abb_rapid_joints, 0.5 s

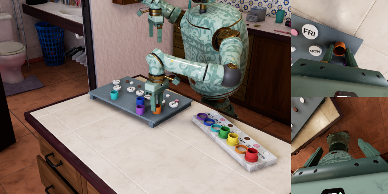R joints 137 33 -88 125 -92 110 -123, 355 -97 224, 0 0 -100, 0 -100 0, 110. L joints 87 61 -64 98 128 -126 22, 529 369 64, 0 0 -100, 83 55 0, 35. Torso joints 205. Base. Camera 974 1478 701, -30 -84 -44, -94 34 -1
T_ROB_R: MoveAbsJ [137.4,32.6,-87.7,124.5,-91.5,110.3,-123.1], vmax, fine, tool0;
T_ROB_R: g_MoveTo 110.0;
T_ROB_L: MoveAbsJ [86.5,61.4,-63.9,97.9,127.6,-126.4,22.1], vmax, fine, tool0;
T_ROB_L: g_MoveTo 35.4;
Set_torso [204.9];
Set_base [0.0,0.0,0.0];

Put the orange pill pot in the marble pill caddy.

T_ROB_L: MoveAbsJ [94.4,66.0,-65.4,98.1,137.9,-134.1,24.2], vmax, fine, tool0;
T_ROB_L: g_MoveTo 33.4;
Set_base [-0.1,0.2,0.0];
